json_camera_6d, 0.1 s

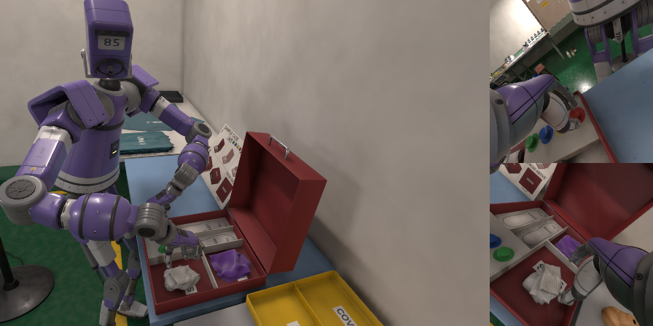R -189 296 923, -11 89 44, 81 -17 56, 70, tips 15 4 125, 23 89 126, 6 90 126, -10 40 66. L -336 218 1165, -10 89 44, 91 -9 39, 25, tips 15 -25 124, 24 -65 126, 6 -65 125, -10 -43 56. Base. Camera 806, 10 -89 -44
{"right": {"position": [-0.189, 0.296, 0.923], "rotation": [-0.571, -0.417, 0.707, 0.813, -0.171, 0.557], "gripper": 0.070, "thumb": [0.015, 0.004, 0.125], "index": [0.023, 0.089, 0.126], "middle": [0.006, 0.090, 0.126], "ring": [-0.010, 0.040, 0.066]}, "left": {"position": [-0.336, 0.218, 1.165], "rotation": [-0.391, -0.442, 0.807, 0.915, -0.092, 0.393], "gripper": 0.025, "thumb": [0.015, -0.025, 0.124], "index": [0.024, -0.065, 0.126], "middle": [0.006, -0.065, 0.125], "ring": [-0.010, -0.043, 0.056]}, "base": [0.000, 0.000, 0.000]}

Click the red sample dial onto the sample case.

{"right": {"position": [-0.190, 0.296, 0.923], "rotation": [-0.571, -0.416, 0.707, 0.813, -0.170, 0.557], "gripper": 0.070, "thumb": [0.015, 0.004, 0.124], "index": [0.023, 0.089, 0.126], "middle": [0.006, 0.090, 0.126], "ring": [-0.010, 0.040, 0.067]}, "left": {"position": [-0.323, 0.184, 1.163], "rotation": [-0.419, -0.438, 0.796, 0.903, -0.105, 0.417], "gripper": 0.047, "thumb": [0.015, -0.016, 0.124], "index": [0.023, -0.078, 0.125], "middle": [0.006, -0.077, 0.125], "ring": [-0.010, -0.042, 0.061]}, "base": [0.000, 0.000, 0.000]}
